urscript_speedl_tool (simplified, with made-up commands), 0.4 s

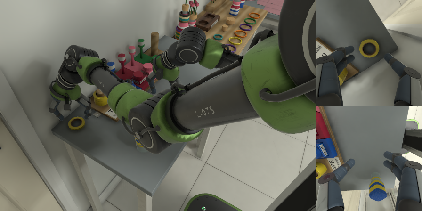R 39 576 599, 0 100 0, 85 0 -53, 66, tips 0 -42 145, 12 41 147, -12 41 147. L -273 637 550, 0 100 0, -97 0 -22, 68, tips 0 43 145, 12 -42 147, -12 -42 147. Base. Camera 689, 2 72 69, 100 -3 0

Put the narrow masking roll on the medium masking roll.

right: speedl(in_tool([-0.001, -0.001, 0.002, 0.00, 0.00, 0.00]), a=5)
right: rq_move(122)
right: set_thumb([0.000, 0.000, 0.000])
right: set_index([0.000, 0.000, 0.000])
right: set_middle([0.000, 0.000, 0.000])
left: speedl(in_tool([0.001, 0.001, 0.044, 0.00, 0.00, 0.00]), a=5)
left: rq_move(119)
left: set_thumb([0.000, 0.000, 0.000])
left: set_index([0.000, 0.000, 0.000])
left: set_middle([0.000, 0.000, 0.000])
set_base([0.000, 0.000, 0.000])
